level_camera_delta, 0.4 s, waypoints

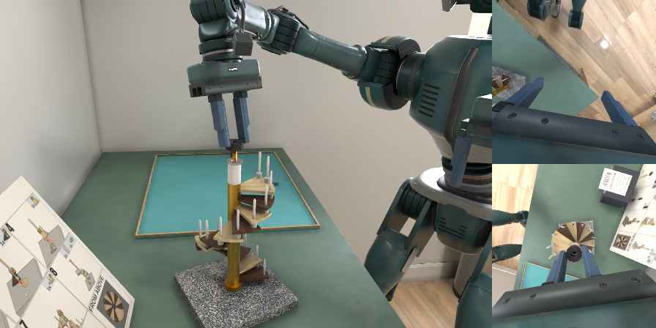R -16 185 580, 16 96 -21, -79 -1 -61, 29. L 353 212 453, 0 100 0, 63 0 -78, 110. Base. Camera 504, 1 37 93, 100 -2 0

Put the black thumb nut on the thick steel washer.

R499519501500500500473 L500500500 B500500500
